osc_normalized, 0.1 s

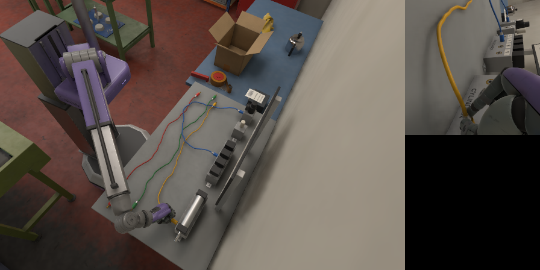R 698 -404 55, 61 -6 -79, 10 100 0, 0, tips 17 42 120, 17 61 122, 6 35 83, -9 30 75, -17 31 67. Base. Camera 811 -567 1126, -13 50 -86, 91 40 10

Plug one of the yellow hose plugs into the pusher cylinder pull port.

[0.019, -0.007, 0.000, 0.000, -0.001, 0.079, 1.00, -0.002, 0.011, -0.003, 0.001, -0.020, -0.010, 0.003, -0.003, -0.007, 0.000, -0.002, -0.006, -0.001, -0.003, -0.008, 0.000, 0.000, 0.000]
